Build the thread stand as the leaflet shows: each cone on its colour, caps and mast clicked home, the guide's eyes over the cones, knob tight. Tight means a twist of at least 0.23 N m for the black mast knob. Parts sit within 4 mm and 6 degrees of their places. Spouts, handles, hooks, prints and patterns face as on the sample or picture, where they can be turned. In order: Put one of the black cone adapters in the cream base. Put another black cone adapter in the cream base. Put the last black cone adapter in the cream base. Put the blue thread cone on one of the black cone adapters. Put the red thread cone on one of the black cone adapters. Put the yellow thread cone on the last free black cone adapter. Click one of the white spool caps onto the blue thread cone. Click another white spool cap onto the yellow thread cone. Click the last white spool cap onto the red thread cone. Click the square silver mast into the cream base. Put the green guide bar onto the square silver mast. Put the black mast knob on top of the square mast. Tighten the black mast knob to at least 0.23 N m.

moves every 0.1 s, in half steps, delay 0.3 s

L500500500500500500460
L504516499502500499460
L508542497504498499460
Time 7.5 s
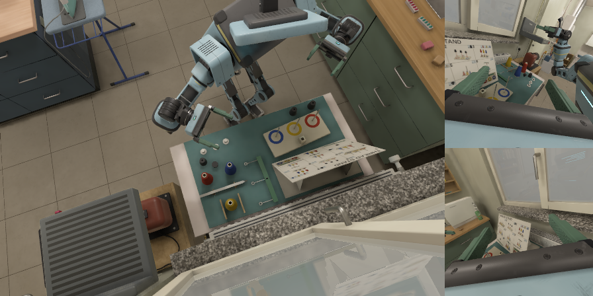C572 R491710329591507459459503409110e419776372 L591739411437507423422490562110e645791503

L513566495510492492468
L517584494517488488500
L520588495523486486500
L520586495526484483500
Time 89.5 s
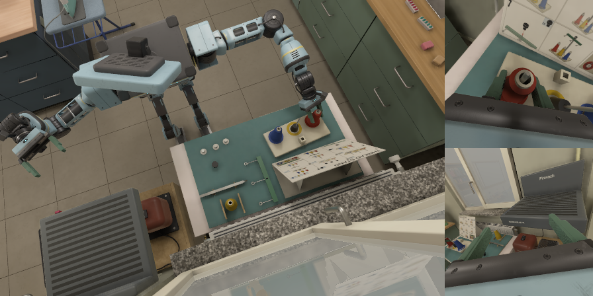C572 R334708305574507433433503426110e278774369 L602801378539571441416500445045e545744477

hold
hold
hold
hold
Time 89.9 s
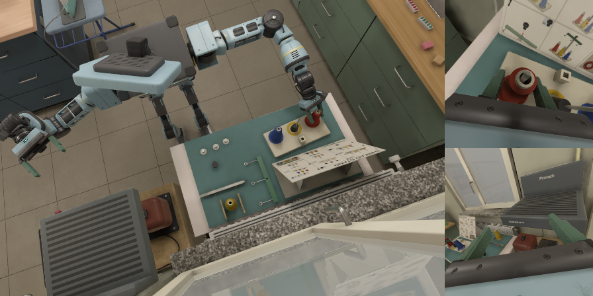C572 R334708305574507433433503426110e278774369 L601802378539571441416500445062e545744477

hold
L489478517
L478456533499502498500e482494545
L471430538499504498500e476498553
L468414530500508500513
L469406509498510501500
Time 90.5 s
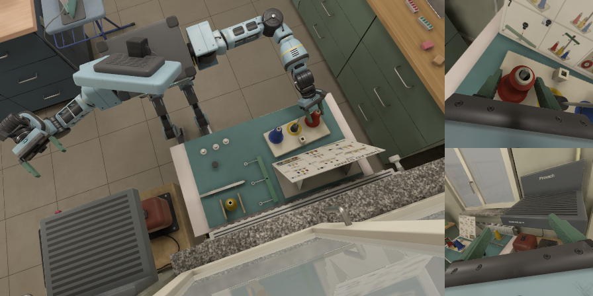C572 R335708305574507433433503426110e278774369 L600798380539571441416500445062e544744478

L464412483498510501500
L446434455498510501500
L429458438500512500500
L422478428497512499500
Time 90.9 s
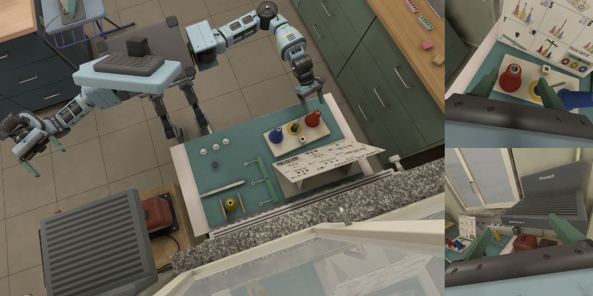C572 R334708305574507433433503426110e278774369 L592778384535570438413500451075e539743488

L419490427497512499500
L417498427498512501500
L415500428498514501500
L417500427497514499500
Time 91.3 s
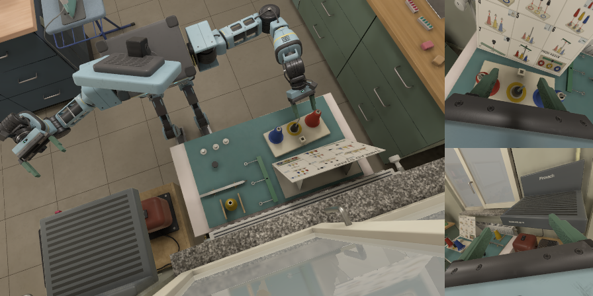C572 R334708305574507433433503426110e278774369 L578772371531569434409500458075e542742483

L417500427497514499500
L417500427498514501500
L417500427498514501500
L417500427497514499500e514504425
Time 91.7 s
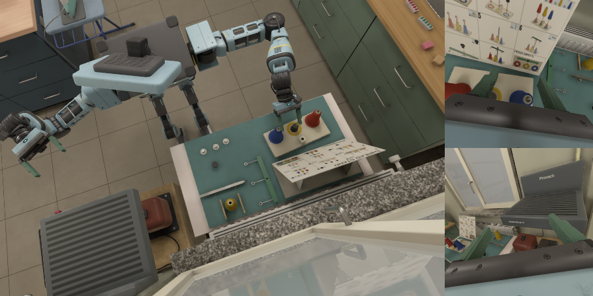C572 R334708305574507433433503426110e278774369 L560771355524568431406500467075e546743471

L417498427496514499500
L418496429496514499500
L416502430498512501500
L418502429498512501500
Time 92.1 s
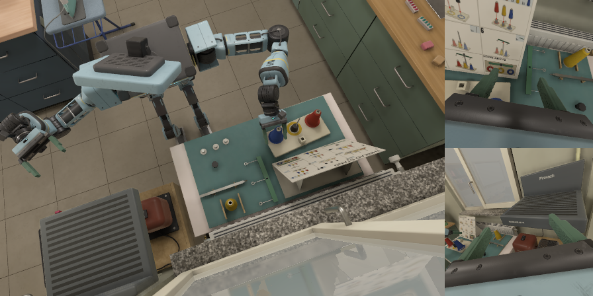C572 R334708305574507433433503426110e278774369 L542771339517567428403500477075e550745455

L417498427497514499500e487500409
L417498427497514499500e483498410
L417498427497512499500e476500409
L418504429498512501500e471506411
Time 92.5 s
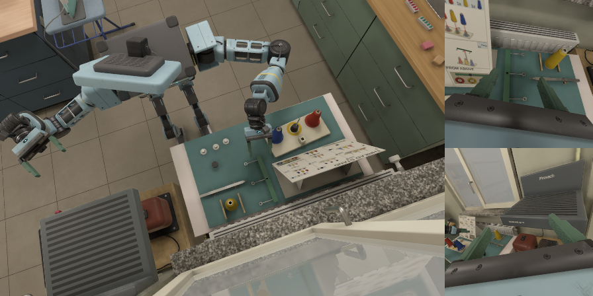C572 R334708305574507433433503426110e278774369 L524772323510566425401499486075e550747437

L418504429496512501500e466504415
L421520432497510499500e463510420
L427530437497510499500
L447556451498508501500
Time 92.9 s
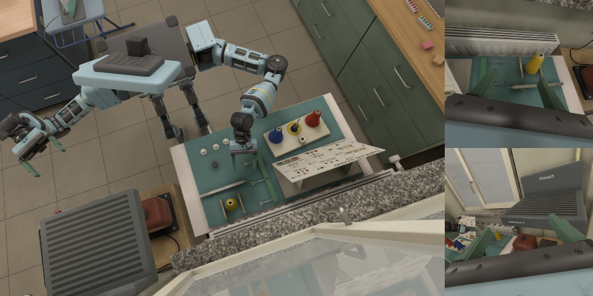C572 R334708305574507433433503426110e278774369 L506772307503564424400499496075e545747417

L471578466498508501500
L488572470
L496548470
L497522480500502500500
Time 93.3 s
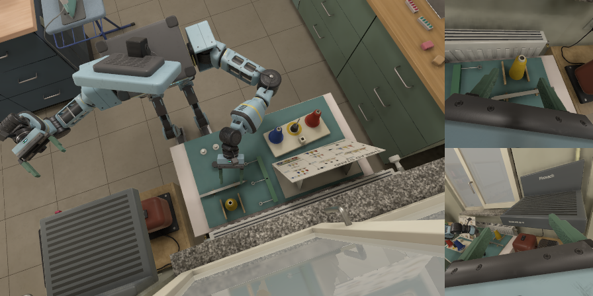C572 R334708305574507433433503426110e278774369 L492783294497563423400500504075e536753401

hold
hold
hold
hold
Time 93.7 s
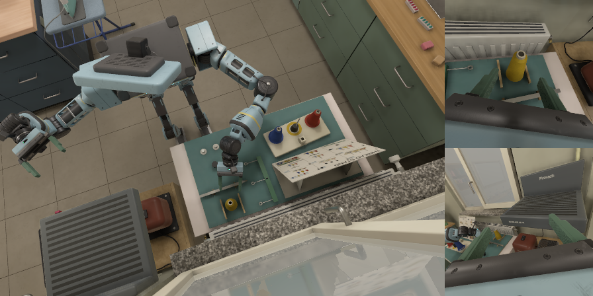C572 R334708305574507433433503426110e278774369 L491790290496563423400500505075e534757398

L500500500
L501508491500500500494
L500520475e488502485
L499534460
L497542450
